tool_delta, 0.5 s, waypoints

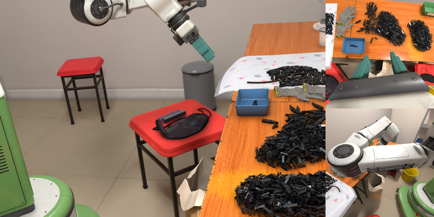R 95 403 1248, 59 79 -18, -7 -17 -98, 58. Camera 1370, -5 41 91, 99 11 0

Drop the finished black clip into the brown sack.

R529426602553508446487
